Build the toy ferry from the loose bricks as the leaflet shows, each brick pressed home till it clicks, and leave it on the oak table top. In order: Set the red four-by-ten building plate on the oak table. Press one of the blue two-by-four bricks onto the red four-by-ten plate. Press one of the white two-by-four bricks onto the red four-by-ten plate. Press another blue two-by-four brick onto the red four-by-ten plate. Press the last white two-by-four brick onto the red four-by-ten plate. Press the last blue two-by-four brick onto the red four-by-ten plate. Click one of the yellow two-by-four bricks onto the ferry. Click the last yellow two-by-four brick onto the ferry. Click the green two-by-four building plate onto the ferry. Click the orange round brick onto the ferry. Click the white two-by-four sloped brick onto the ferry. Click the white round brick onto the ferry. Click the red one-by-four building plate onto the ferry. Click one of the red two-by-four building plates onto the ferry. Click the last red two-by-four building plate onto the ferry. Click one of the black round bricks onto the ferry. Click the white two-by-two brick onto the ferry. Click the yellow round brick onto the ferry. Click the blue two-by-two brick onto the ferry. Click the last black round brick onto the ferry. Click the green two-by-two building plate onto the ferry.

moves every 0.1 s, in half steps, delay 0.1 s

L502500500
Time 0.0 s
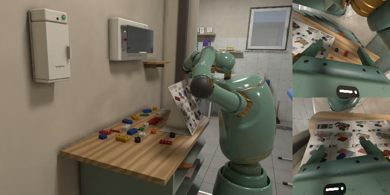C511 R579565613500600499482499402110e580531682 L579560535501600500482500402110e556536475

R502500500 E500490
E500466
L500498500 E500439
E500425
E500434
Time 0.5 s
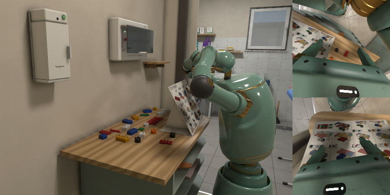C511 R579566613500600499482499402110e580531682 L579560535501600500482500402110e556536474

hold
hold
hold
hold
hold
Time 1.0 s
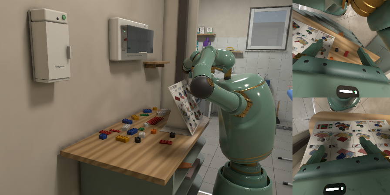C511 R579566613500600499482499402110e580531682 L579560535501600500482500402110e556536474

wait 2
R502480500500504500500
R502456498500506500500
R497432494500510500500
R487420494500516500500
R462424495500520500500
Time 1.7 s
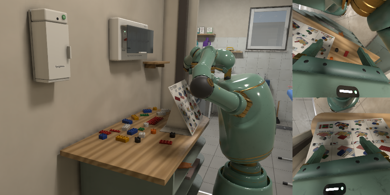C511 R579554612500600499476499403110e584523680 L579560535501600500482500402110e556536475

R436436494500522500500
R414460497500520502500
R404484498500518502500
R398496500500518502500
R398502498500518502500
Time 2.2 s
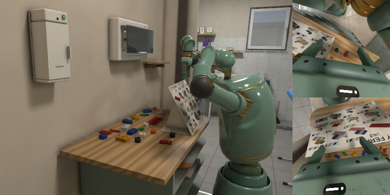C511 R558543612501600499458500409110e585515672 L579560535501600500482500402110e556536475

R398506498500518502500
R400508499500516502500
R404508498500514502500
R412510499500514502500
R433508499501510504500
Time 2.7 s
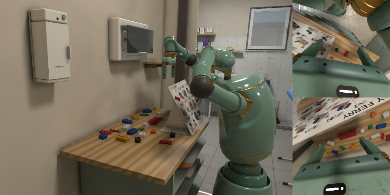C511 R531545612501600499445500417110e578515658 L579560535501600500482500402110e556536475

R457506500501506504500
R480504500500504502500
hold
hold
hold
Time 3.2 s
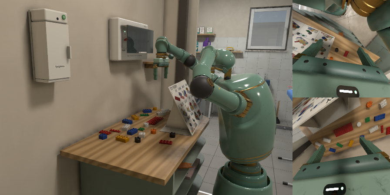C511 R523546612500600500441500419110e576516654 L579560535501600500482500402110e556536475

hold
R507510517500502500471 L486506492500494498500
R514522538500506500500e502520553 L466512484499486494500
R520536561500512500500 L445520480498478490500
R527548576500514500500 L426526478499472486500
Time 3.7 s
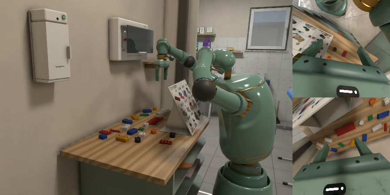C511 R526551619500600500437500422081e577520665 L572563533506600499491500400110e559540469

R533554585500516500500 L417532482499466484500
R533554587500516498500 L414534486499464486500
R534556589500516498500 L412538499501462485500e499518494
R534556589502518498500 L410538509503462485471e489514506
R534556589502518500500 L412540521505462485500e474522521
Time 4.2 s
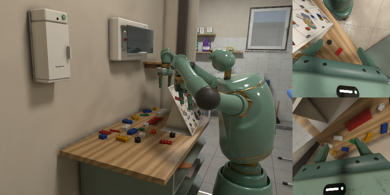C511 R535566643500600500426500433081e587531689 L548572531522597505525500403108e560547466

R534556589500516500500 L415540533505462485500
R534556589500516498500 L419540544508462486500
R532554590500516498500 L423540554508464488500
R531554588500516500500 L426538561510466488500
R533556587502518500500 L430538567510466488500
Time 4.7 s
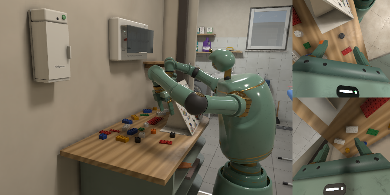C511 R544582668499600499416499445081e603543706 L526583543532593521556499417081e549555477

R533556587502516500500 L430538571510466490500
R531556586500516500500 L430538571513466491500
R530560578500516500500 L433538572513466491500
R525562566500514498500 L434538570513468491500
R516552542500512500500 L439544565513470493500
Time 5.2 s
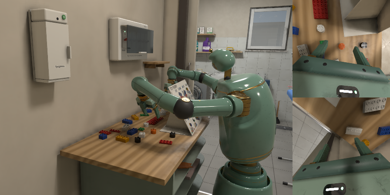C511 R552599690500600499409500458081e619554714 L507594562532586539579499438081e541564492

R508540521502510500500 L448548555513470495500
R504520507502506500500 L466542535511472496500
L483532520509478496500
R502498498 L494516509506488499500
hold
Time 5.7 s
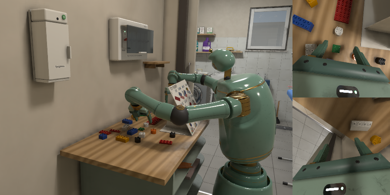C511 R553604692500600500407500463081e621556715 L499604570526581552590499456081e540574497

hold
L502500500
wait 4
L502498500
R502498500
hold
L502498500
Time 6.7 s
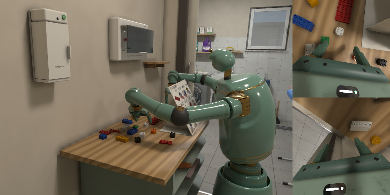C511 R553604692500600500407500463081e621556715 L499604571526581553590500456081e540574497

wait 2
L509498517
L517498535
L526498558e494516530
L533498575
L537496584
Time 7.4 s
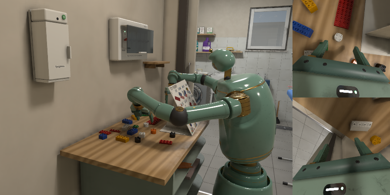C511 R553604692500600500407500463081e621557715 L503604580526581553590500456081e539576503

L539496586
L540498588
L540498588
L537498582
L533496573
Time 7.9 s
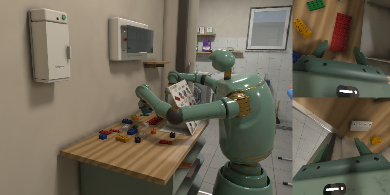C511 R553604692500600500407500463081e621556715 L514604604526581552590499456081e537578518

L525496556502502502500
L518498537
L507498517
L503498504
hold
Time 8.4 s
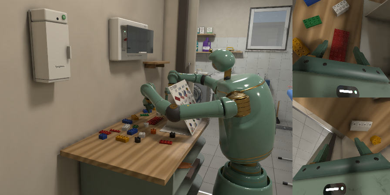C511 R553604692500600500407500463081e621556715 L518603615526581553589500455081e537578525

hold
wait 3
L500514498
L498530498
L498536498500500498500e507524505
L498534498e507524505
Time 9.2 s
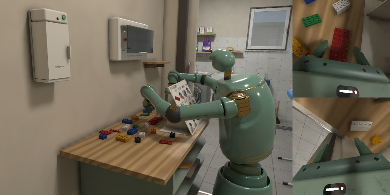C511 R553604692500600500407500463081e621556715 L518608615526581553589500455081e538581525

L502532500
L502530500
L500518500
hold
hold
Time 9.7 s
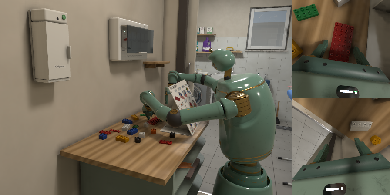C511 R553604692500600500407500463081e621556715 L518615615527581553589499455081e539584525

L502498500500500500460
L502498500500500500460
L502498498500500500460
L500498498500500500490
L500498500500500500490
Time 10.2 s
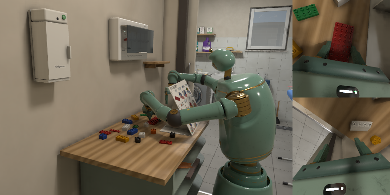C511 R553604692500600500407500463081e621556715 L518615615527581552589499455063e539584525

L502498502500500500490
L502498500
hold
hold
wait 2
L502480500
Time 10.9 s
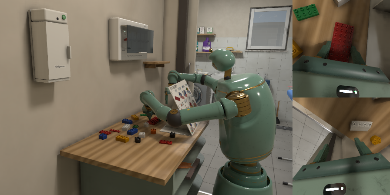C511 R553604692500600500407500463081e621556715 L518615615527581552589499455063e539584525

L501460496500498502500
L498446482500490502500
L499446462500480500500
L497460433500478498500
L496478409500480500500
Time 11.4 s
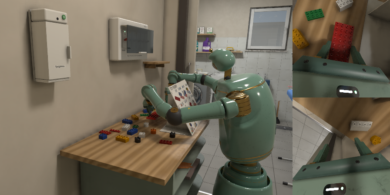C511 R553604692500600500407500463081e621556715 L517603606520581555594500467063e538581515

L496492397500478500500
L496498395500478498500e525520401
L496498395500478498500
L496500395500476498500
L495500393500476500500
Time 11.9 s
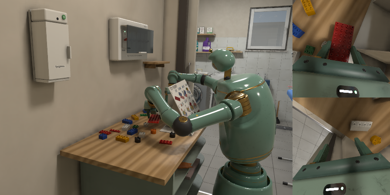C511 R553604692500600500407500463081e621556715 L516602578507581559599500488063e545584488

L495500393500478500500
L496498395500478498500
L496498395500476498500
L495500393498476500500
L495500393498476500500
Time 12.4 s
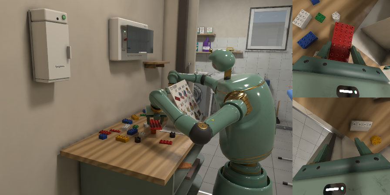C511 R553604692500600500407500463081e621556715 L514602549493581559599500511063e561583465

L496500395500476498500
L496500395500476498500
L495498393500476500500
L497498393500478500500
L498498394500478500500
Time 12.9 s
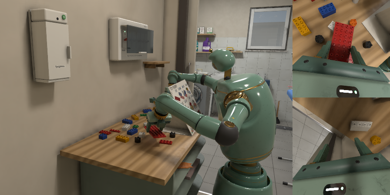C511 R553604692500600500407500463081e621556715 L513601520481581556594499533063e581574449

L496502397498478500500
L497510401498478500500
L498518415500478500500
L497524444500480500500
L499530472500484500500
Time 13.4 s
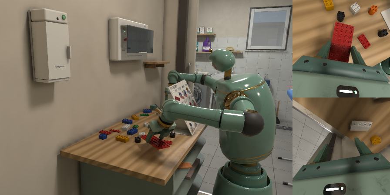C511 R553604692500600500407500463081e621556715 L511605497470581551586499551063e596561443

L500532490498490500500
L501532496
L502526500500500500500
L502522500
L500514500
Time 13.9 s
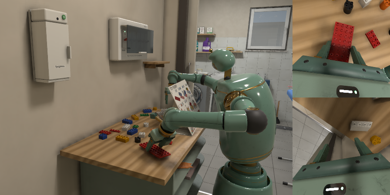C511 R553604692500600500407500463081e621556715 L511613495468581549583500555063e596561443

L500508502
L500504502
L502502500500500500519
hold
hold
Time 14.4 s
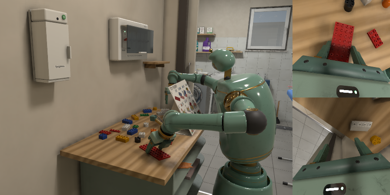C511 R553604692500600500407500463081e621556715 L511615495468581549583500555063e596561443

hold
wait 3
L500498500
hold
hold
L502480500498500498500
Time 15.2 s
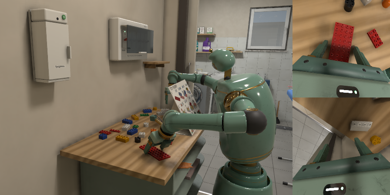C511 R553604692500600500407500463081e621556715 L511614495468581549583500555082e596561443

L498460502493500495500
L483452520486500491500
L463454538481500487500
L443466554481498487500
L434476568484498491500
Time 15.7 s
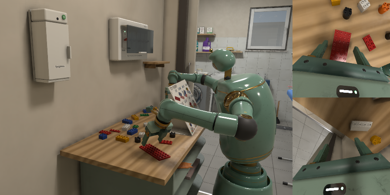C511 R553604692500600500407500463081e621556715 L506604501474588540584499555082e580575450

L433480576484500491500
L434484578484500491500
L436484580484500491500
L440484581484500491500
L449484585482498491500
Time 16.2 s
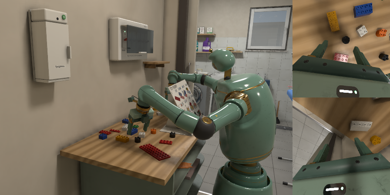C511 R553604692500600500407500463081e621556715 L488600521483595527583499555082e552574473

L461486591480492490500
L480486594481476487500
L496490593481460487500e461450593
L509500586483456487500e472456585
L515512575487458486500e481472577
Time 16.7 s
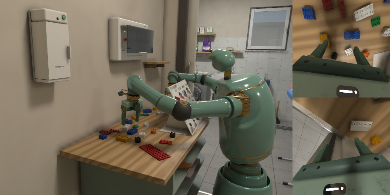C511 R553604692500600500407500463081e621556715 L481597546492599508569500572082e539562500

L513522546489468488500e492488553
L508522519495478493500e495498527
L503512504497488496500e498504511
L502504500e500502502
hold
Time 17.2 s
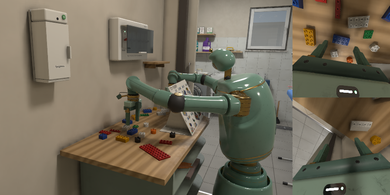C511 R553604692500600500407500463081e621556715 L483602554500600500551500586082e537561508

hold
hold
hold
hold
hold
L500516500500502500500
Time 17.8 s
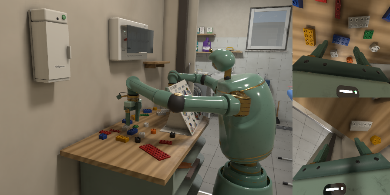C511 R553604692500600500407500463081e621556715 L484602554500600500551500586082e537560508

L500534498
L502542498502502500500
L502542498
L502538500
L500532500
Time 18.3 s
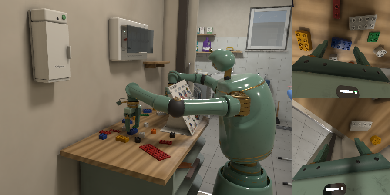C511 R553604692500600500407500463081e621556715 L483612554500600501553499585082e537567506

L500518500
hold
L502498500
L502498500500500500460
L502500500500500500460
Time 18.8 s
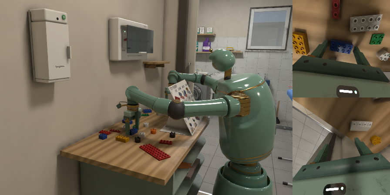C511 R553604692500600500407500463081e621556715 L483615554500600501553500585067e537568506

L502498500500500500460
L502498500500500500490
L500498498500500500490
L500500498500500500490
hold
hold
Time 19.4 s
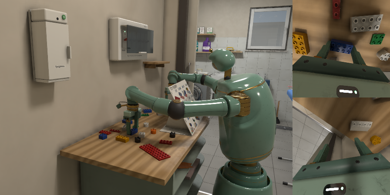C511 R553604692500600500407500463081e621556715 L483615554500600500553500585062e537568506

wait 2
L502478500
L504454497
L511442482
L523444459
L535464430
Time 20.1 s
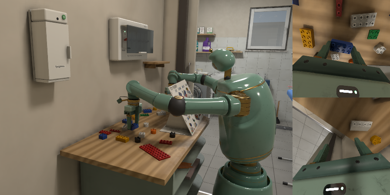C511 R553604693500600500407500463081e621556715 L486604550500600500553500585062e538562501

L543486410500502500500
L548496401500512498500e540508402
L550498401500522498500
L552500400498524498500
L551500398498522498500
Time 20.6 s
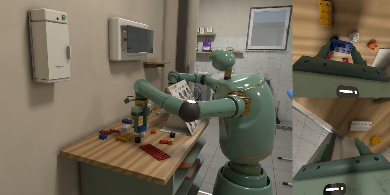C511 R553604692500600500407500463081e622556715 L498602524499600500563501577062e550563475

L549498399500522498500
L550500401500522498500
L547510405500524498500
L542518414498524498500
L529526441498522498500
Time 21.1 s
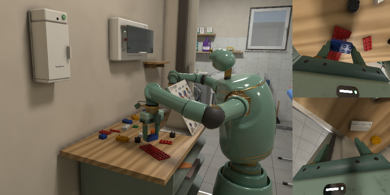C511 R553604692500600500407500463081e622556715 L511604498500600500579500562062e568563456

L517528470500518500500
L506520489
L503506495500502500500
hold
hold
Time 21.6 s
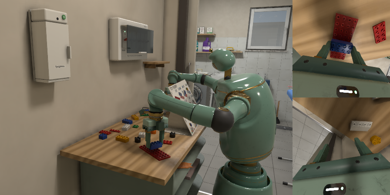C511 R553604692500600500407500463081e622556715 L513609494500600500583500555062e572564453

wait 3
L498508500
L498516500502500500500
L498516500
L500510500
L502506500
